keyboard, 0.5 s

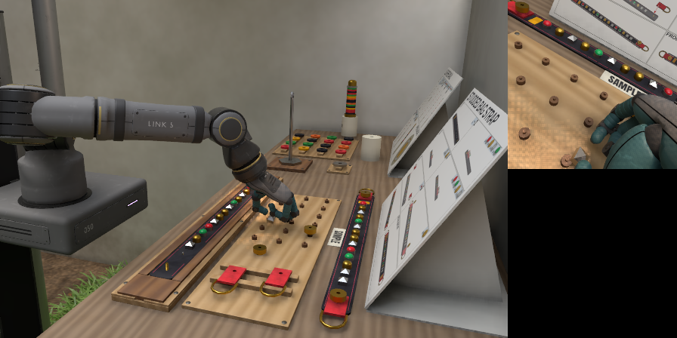R 40 343 822, -8 92 39, 93 21 -31, 12, tips 14 22 91, 15 56 91, 5 36 62. Base. Camera 1140, 0 28 96, 100 -1 0

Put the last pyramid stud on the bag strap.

> f6 w3 x1 thumb 0 3 0 index 0 -2 0
